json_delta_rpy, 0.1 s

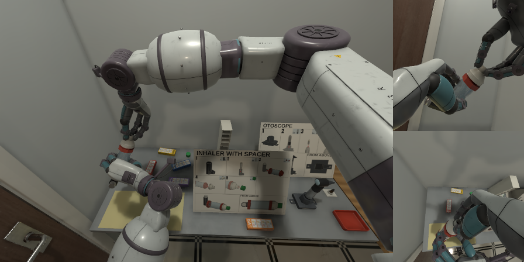R 570 226 360, -35 40 -84, 73 -45 -52, 11, tips 21 43 153, 33 75 154, 8 73 154. L 523 270 270, 75 47 -47, 16 -81 -56, 40, tips 25 -26 153, 32 -86 155, 9 -85 155. Base. Camera 136 -4 738, 76 -3 -65, -5 -100 0

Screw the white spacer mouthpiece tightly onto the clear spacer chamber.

{"right": {"position": {"x": 0.3, "y": 0.3, "z": -1.1}, "rotation": {"roll": -4.2, "pitch": 4.0, "yaw": -8.5}, "grip": 0.00}, "left": {"grip": 0.21}}
